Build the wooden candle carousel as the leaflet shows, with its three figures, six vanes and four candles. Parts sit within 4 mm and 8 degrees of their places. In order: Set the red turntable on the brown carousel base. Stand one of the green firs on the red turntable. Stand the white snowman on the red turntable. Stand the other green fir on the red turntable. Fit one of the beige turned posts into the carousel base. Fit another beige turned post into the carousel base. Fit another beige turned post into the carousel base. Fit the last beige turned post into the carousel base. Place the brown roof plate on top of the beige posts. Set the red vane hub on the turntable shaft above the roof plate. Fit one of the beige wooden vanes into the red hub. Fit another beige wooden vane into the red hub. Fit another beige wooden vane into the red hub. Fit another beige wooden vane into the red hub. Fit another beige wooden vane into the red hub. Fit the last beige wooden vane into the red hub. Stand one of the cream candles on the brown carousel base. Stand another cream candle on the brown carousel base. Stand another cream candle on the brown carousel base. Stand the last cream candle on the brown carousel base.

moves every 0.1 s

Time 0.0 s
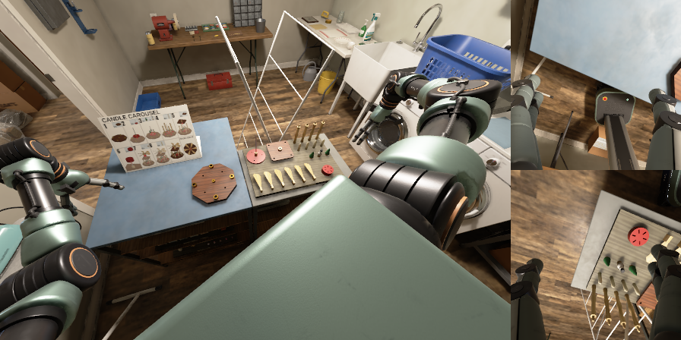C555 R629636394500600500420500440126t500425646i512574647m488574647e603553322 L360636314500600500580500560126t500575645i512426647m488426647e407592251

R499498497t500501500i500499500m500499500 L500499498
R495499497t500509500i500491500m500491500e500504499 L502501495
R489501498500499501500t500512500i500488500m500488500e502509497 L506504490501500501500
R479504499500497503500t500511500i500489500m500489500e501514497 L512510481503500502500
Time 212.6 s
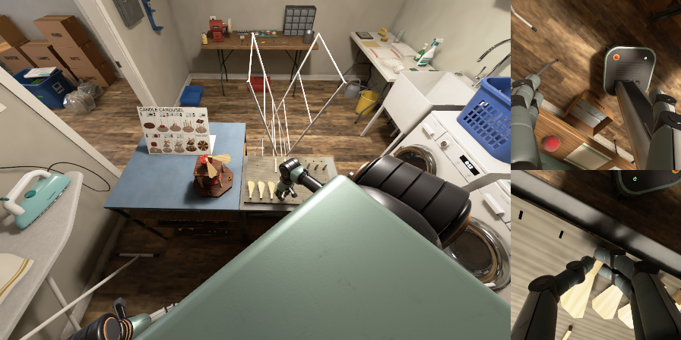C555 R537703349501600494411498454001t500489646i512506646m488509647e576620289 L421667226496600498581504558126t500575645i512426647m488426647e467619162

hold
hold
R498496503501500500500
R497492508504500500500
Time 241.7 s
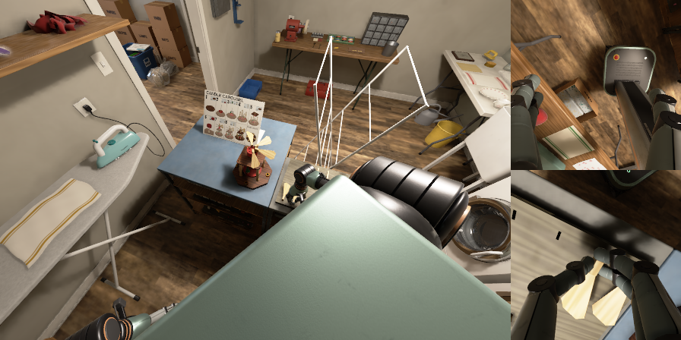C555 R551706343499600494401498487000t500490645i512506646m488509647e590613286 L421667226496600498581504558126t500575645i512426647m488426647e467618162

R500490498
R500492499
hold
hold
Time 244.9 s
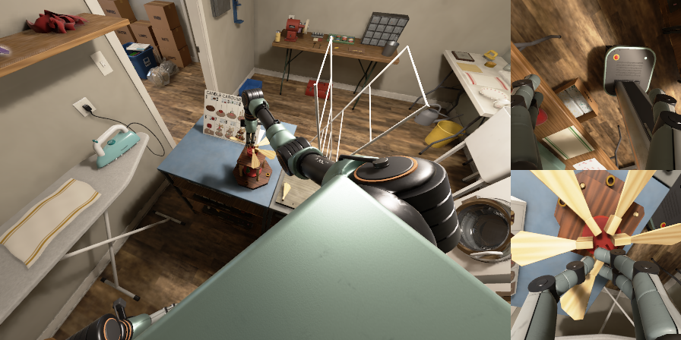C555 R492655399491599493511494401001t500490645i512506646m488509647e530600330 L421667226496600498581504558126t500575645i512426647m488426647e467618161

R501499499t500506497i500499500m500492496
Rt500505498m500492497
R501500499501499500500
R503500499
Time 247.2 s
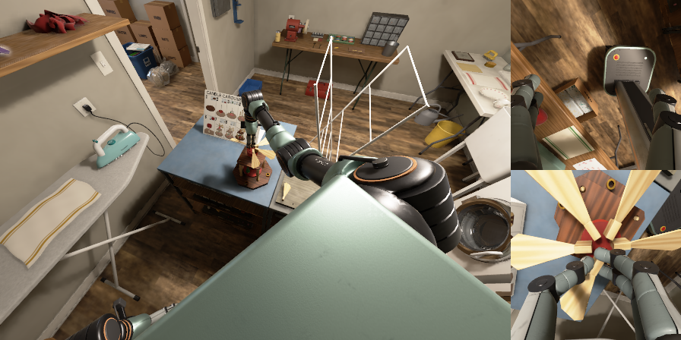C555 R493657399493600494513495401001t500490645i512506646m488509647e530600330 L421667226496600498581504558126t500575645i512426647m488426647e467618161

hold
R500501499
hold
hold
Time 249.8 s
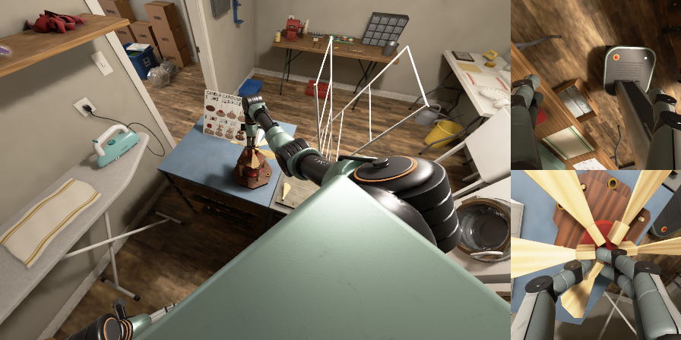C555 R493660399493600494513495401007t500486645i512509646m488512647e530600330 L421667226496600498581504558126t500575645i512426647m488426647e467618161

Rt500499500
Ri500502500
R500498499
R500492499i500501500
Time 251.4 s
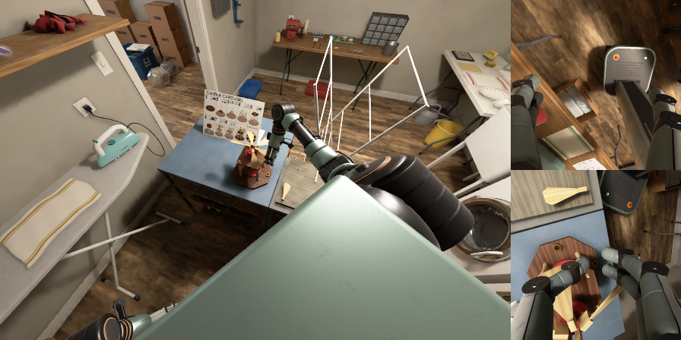C555 R520660370486594470447467422014t500484645i512515646m488515647e564609319 L421667226496600498581504558126t500575645i512426647m488426647e467618162

R521537471489524492500
R521541473490525491500
R521543475491525491500
R520543476492525491500
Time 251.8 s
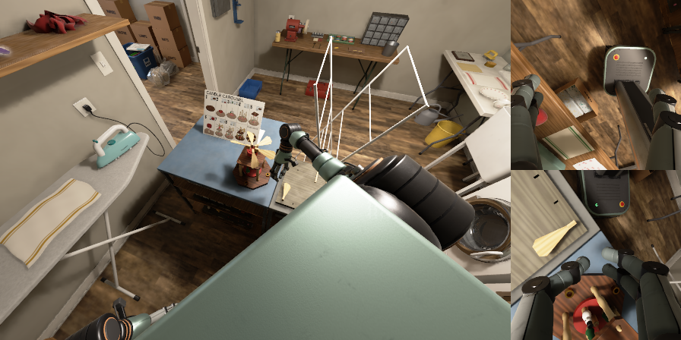C555 R529678359485591461419466453014t500484645i512515646m488515647e571612311 L421667226496600498581504558126t500575645i512426647m488426647e467618162

R521543476492525491500
R519540477493523491500
R517536479494521492500
R512524486497515494500
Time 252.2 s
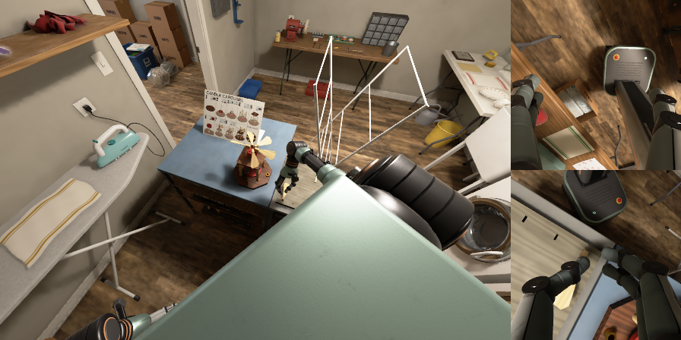C555 R537695350483589457404474486014t500484645i512515646m488515647e572615306 L421667226496600498581504558126t500575645i512426647m488426647e467618162

R508515490498510496500
R503506495
R501502497500501499500
R500499499
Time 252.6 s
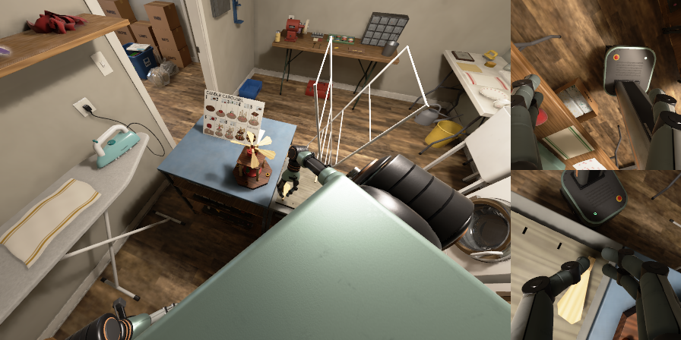C555 R538698348482589457403477492014t500484645i512515646m488515647e573615304 L421667226496600498581504558126t500575645i512426647m488426647e467618162

hold
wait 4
R499498500
hold
R500499499
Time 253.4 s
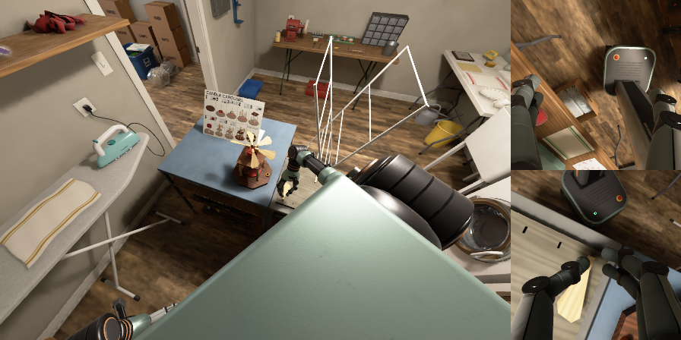C555 R538697349483589457403477492014t500484645i512515646m488515647e573615304 L421667226496600498581504558126t500575645i512426647m488426647e467618162

hold
R500502499
R500507499
R500513499499500500500
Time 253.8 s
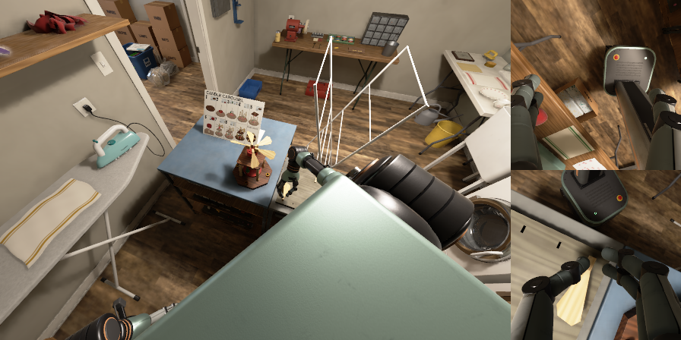C555 R538700349483589457403477492014t500484645i512515646m488515647e572616305 L421667226496600498581504558126t500575645i512426647m488426647e467618162

R500518500
R500519500
R500515499
R500509499
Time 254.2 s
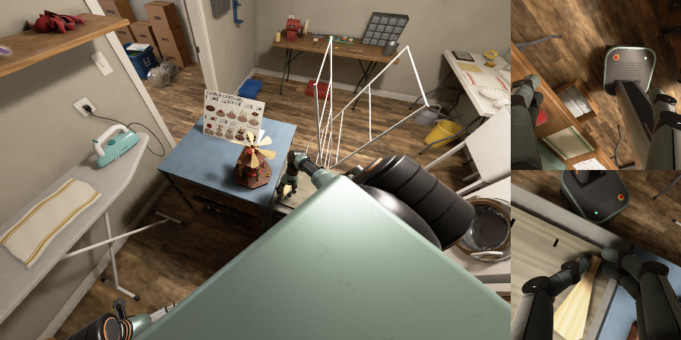C555 R538707349482588456403477492014t500484645i512515646m488515647e566617307 L421667226496600498581504558126t500575645i512426647m488426647e467618162

hold
hold
hold
Rt500505500i500495500m500495500
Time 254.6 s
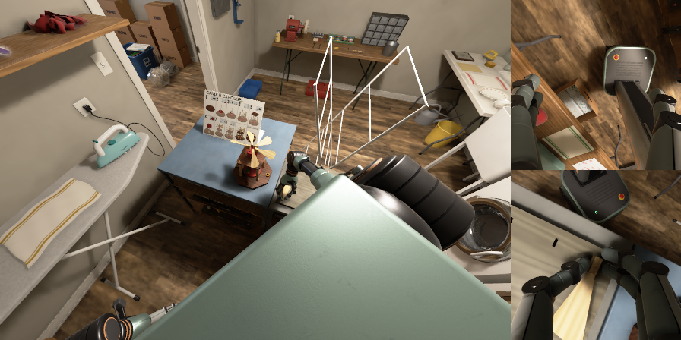C555 R538708349483588456403477492014t500484645i512515646m488515647e565617307 L421667226496600498581504558126t500575645i512426647m488426647e467618162

hold
Rm500494500
Rt500505500i500495500m500494500
Rt500499500i500495500m500499500
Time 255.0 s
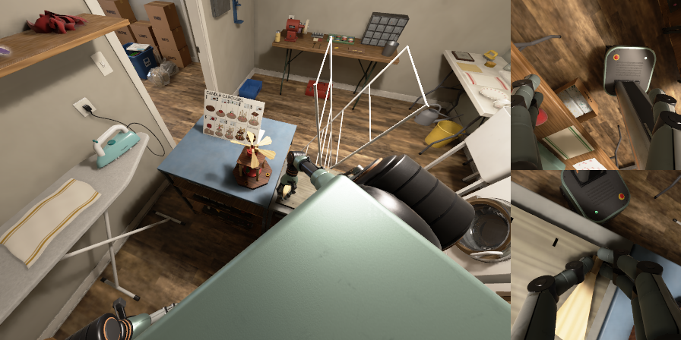C555 R538708349483588456403477492004t500489646i512510647m488510648e565617307 L421667226496600498581504558126t500575645i512426647m488426647e467618162

Rt500499500i500495500
Rt500503498i500499499m500496498
Rt500508497i500498498m500493497
Rt500509497i500497498
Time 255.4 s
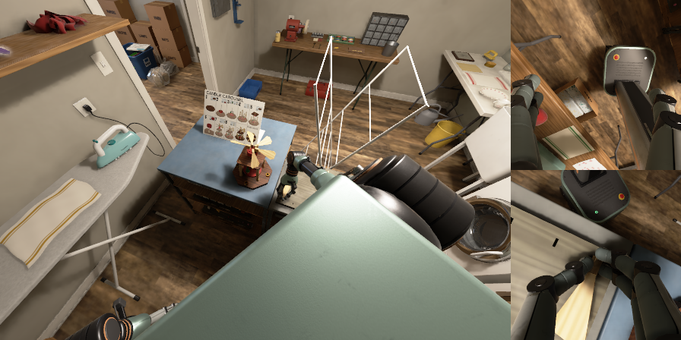C555 R538708349483588456403477492002t500489645i512507646m488509647e565617307 L421667226496600498581504558126t500575645i512426647m488426647e467618162

Rt500507498
R500498499m500493498
R500495499i500497499
R500492499m500492497
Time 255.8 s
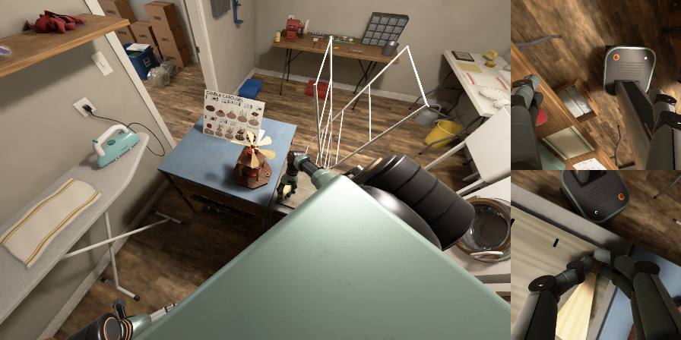C555 R538707349483588456403477492001t500490646i512506646m488510647e565617307 L421667226496600498581504558126t500575645i512426647m488426647e467618162

R500488499
R500488499t500507497
R500491499
R500494499
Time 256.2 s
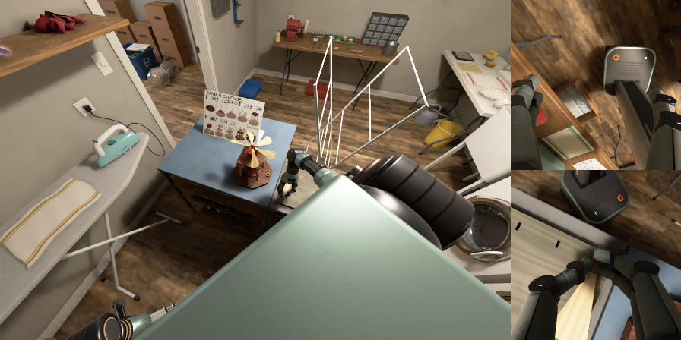C555 R538703349483588456403477492001t500490645i512506645m488509647e568616306 L421667226496600498581504558126t500575645i512426647m488426647e467618162

hold
R500498499
hold
hold
R500497499
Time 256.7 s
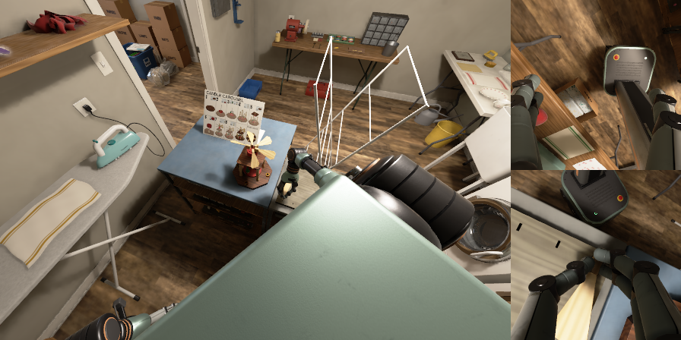C555 R538702349483588456403477492001t500490645i512506645m488509647e569616305 L421667226496600498581504558126t500575645i512426647m488426647e467618162

R500494499500500499500
R499490500500502498500i500499500m500491496
R498487500501504496500
R497486501501508494500
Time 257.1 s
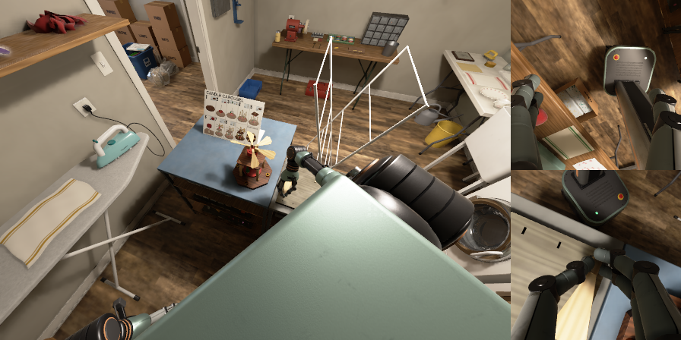C555 R538698349485589458402481496001t500490645i512506646m488509647e571616305 L421667226496600498581504558126t500575645i512426647m488426647e467618162

R495485503502511492500
R493483504503514490500t500506498i500501500
R491480505503518488500
R489477507504521486500
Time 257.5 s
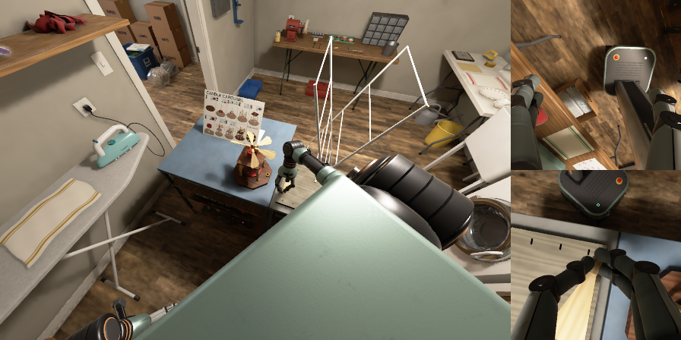C555 R534690352490593465402497519001t500490646i512507646m488509647e573615303 L421667226496600498581504558126t500575645i512426647m488426647e467618162

R487474508506524486500
R486473508507526487500t500507497i500499500
R487472508508528487500
R486471510509530488500
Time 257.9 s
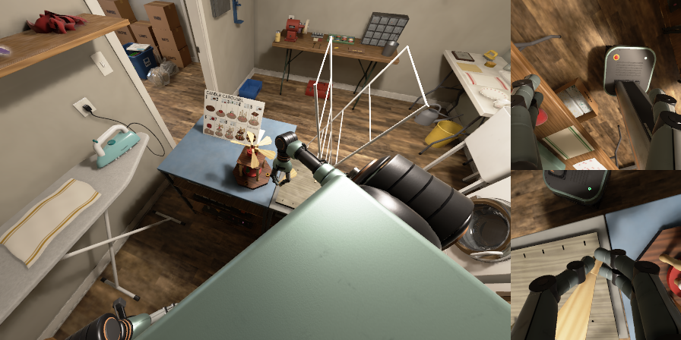C555 R529679356498597478418512557001t500490646i512506646m488509647e573615303 L421667226496600498581504558126t500575645i512426647m488426647e467618162

R487473510509530490500m500490496
R487474510509530492500t500508496i500498499
R488475511510530493500m500489495
R488475512511530494500
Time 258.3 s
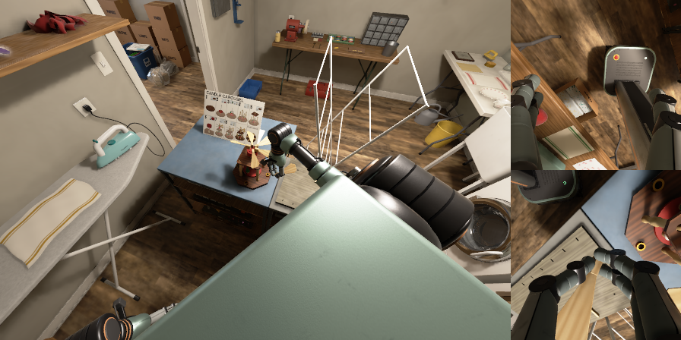C555 R524668362503600492453509588000t500490645i512506645m488509647e571616304 L421667226496600498581504558126t500575645i512426647m488426647e467618162

R488476513511531495500i500499500
R488477513511531496500
R488478514511530497500
R488480515511530499500
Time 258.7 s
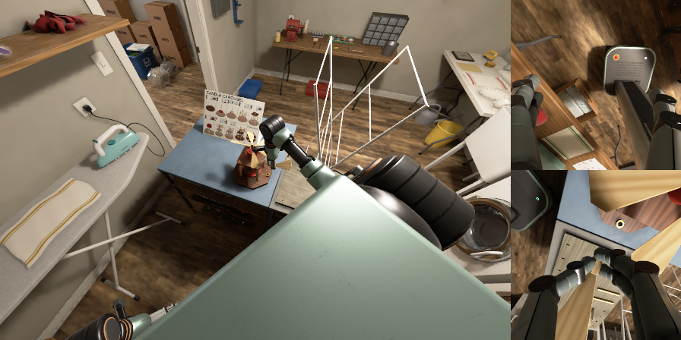C555 R519659369508600506497495600000t500490645i512506646m488509647e564618306 L421667226496600498581504558126t500575645i512426647m488426647e467618162

R489481515512530500500
R488482516512531501500t500507497i500500501m500490496
R487483516511531501500t500506497i500501500m500491496
R486485516510531502500t500507497i500499500m500490496
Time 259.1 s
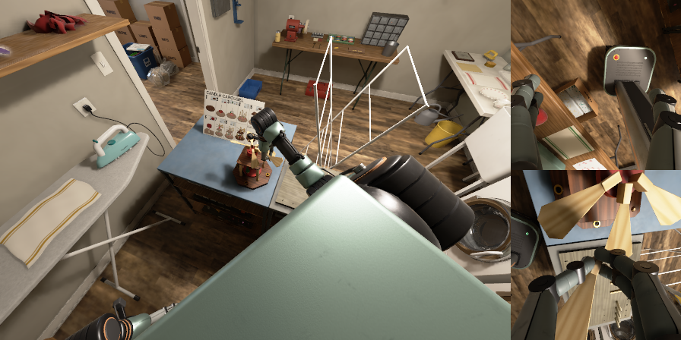C555 R513651377512598517542479588001t500490645i512506646m488509647e555619308 L421667226496600498581504558126t500575645i512426647m488426647e467618162

R485487516510531503500t500506498i500500499m500491496
R485488516510531503500
R483489516510531503500i500501500
R482492514509531503500
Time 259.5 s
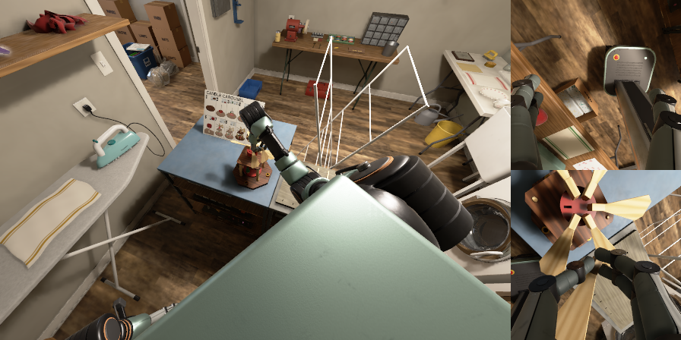C555 R507647384518595524578471556001t500490646i512507645m488509647e542618310 L421667226496600498581504558126t500575645i512426647m488426647e467618162

R482494513508531503500
R481496512508531503500
R481498511508531502500
R481501509507531502500
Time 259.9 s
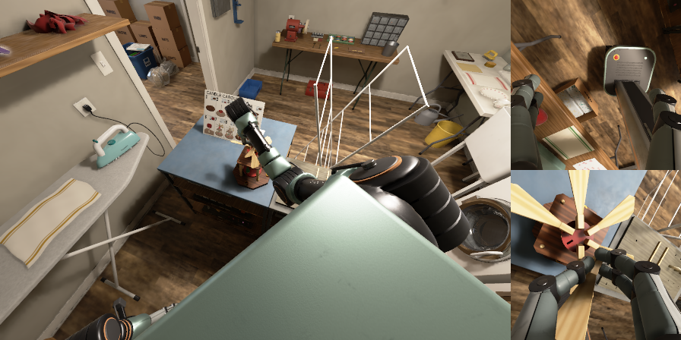C555 R499646390526593524595471511001t500490646i512507646m488509647e528615313 L421667226496600498581504558126t500575645i512426647m488426647e467618162

R483503507507528502500
R487505506507526502500
R490506505506523501500
R492506503506519501500
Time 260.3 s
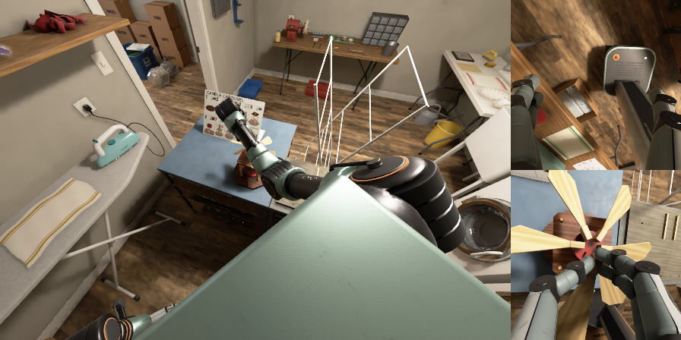C555 R493649393533592521592473473001t500490646i512507646m488509647e519610316 L421667226496600498581504558126t500575645i512426647m488426647e468618161

R494507502505515500500
R497509501503511500500
R498510500502507500500
R500509500
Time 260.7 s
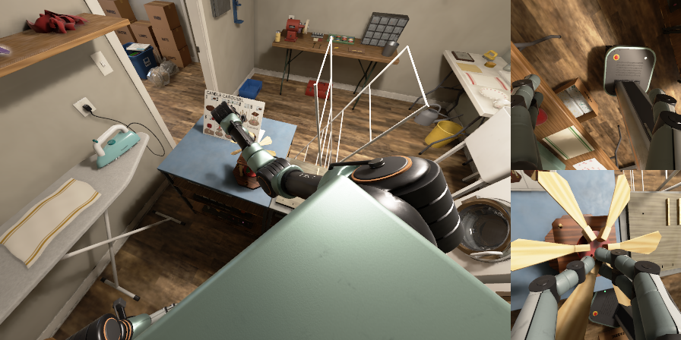C555 R492653394536591520587474459001t500490646i512507646m488509647e516608317 L421667226496600498581504558126t500575645i512426647m488426647e468618161

R501506499501501500500
R501502499
hold
hold
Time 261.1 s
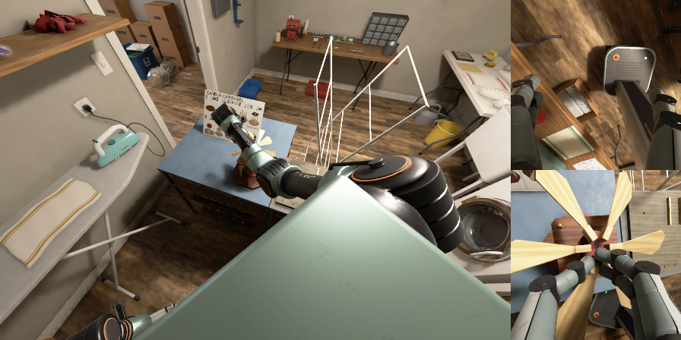C555 R492654394537591521587474458001t500490646i512507646m488509647e515608316 L421667226496600498581504558126t500575645i512426647m488426647e467618161

R501500500501500501500
R502500501
R502500500501500501500
R501500500
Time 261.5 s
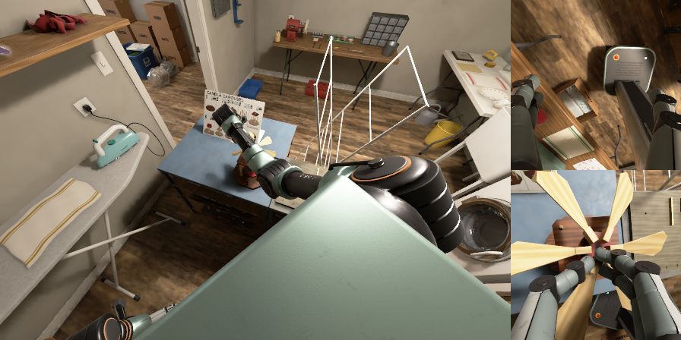C555 R492655394535591522587476458001t500490646i512507646m488509647e516608316 L421667226496600498581504558126t500575645i512426647m488426647e467618161

hold
hold
hold
R501500499499500499500
R501501499498500498500
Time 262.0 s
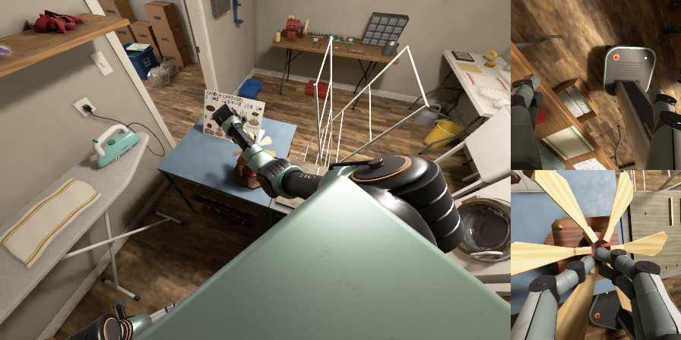C555 R492655394536591521587475458001t500490646i512507646m488509647e516608316 L421667226496600498581504558126t500575645i512426647m488426647e467618161

R500501499
R500501499
hold
R501500498
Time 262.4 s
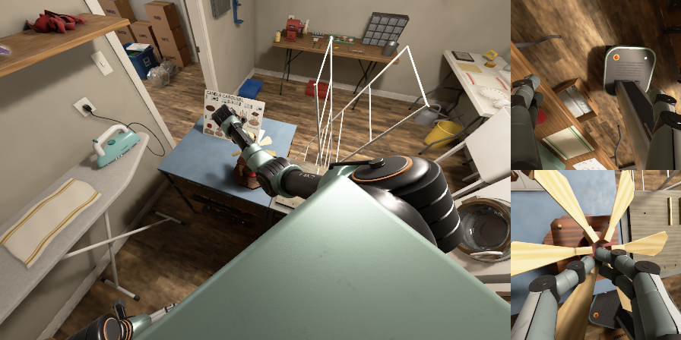C555 R492656394537591520587474458001t500490646i512507646m488509647e515607317 L421667226496600498581504558126t500575645i512426647m488426647e467618161

R501501498
R500501499
hold
hold
